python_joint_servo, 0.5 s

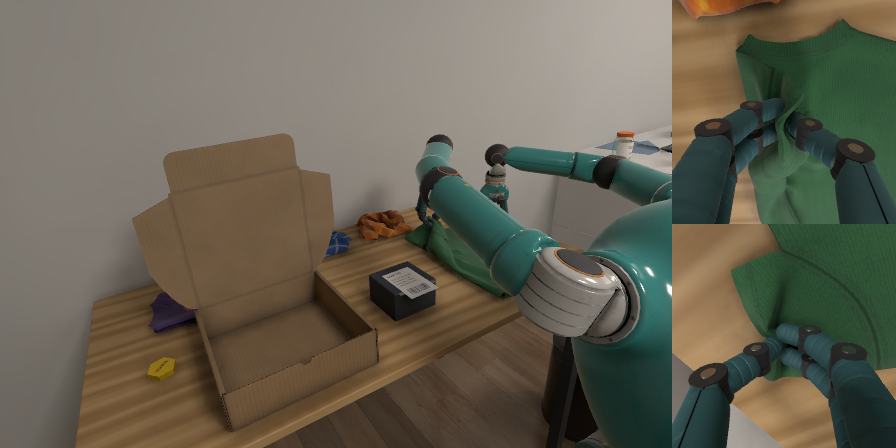R joints 104 64 -59 79 87 -97 -18, 613 -253 818, 1 1 -100, 54 84 1, 0, tips 0 -8 145, 12 2 146, -12 4 146. L joints 134 23 -86 42 -80 88 -56, 662 -33 884, 14 0 -99, -24 -97 -3, 0, tips 0 8 147, 12 -8 148, -12 -7 148. Torso joints 322. Base. Camera -165 726 1362, 82 -42 -39, -49 -87 -9
right.servo_j([1.823, 1.109, -1.027, 1.386, 1.523, -1.694, -0.318])
right.gripper.move(0.000)
right.move_thumb(0.000, -0.008, 0.145)
right.move_index(0.012, 0.002, 0.146)
right.move_middle(-0.012, 0.004, 0.146)
left.servo_j([2.341, 0.398, -1.503, 0.733, -1.400, 1.528, -0.978])
left.gripper.move(0.000)
left.move_thumb(0.000, 0.008, 0.147)
left.move_index(0.012, -0.008, 0.148)
left.move_middle(-0.012, -0.007, 0.148)
torso.move(0.322)
base.move(0.000, 0.000, 0.000)

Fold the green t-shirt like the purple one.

right.servo_j([1.819, 1.107, -1.029, 1.385, 1.521, -1.690, -0.319])
right.move_thumb(0.000, 0.019, 0.129)
right.move_index(0.012, -0.020, 0.134)
right.move_middle(-0.012, -0.017, 0.135)
left.servo_j([2.310, 0.366, -1.510, 0.751, -1.427, 1.470, -1.034])
left.move_thumb(0.000, -0.023, 0.127)
left.move_index(0.012, 0.018, 0.134)
left.move_middle(-0.012, 0.017, 0.134)
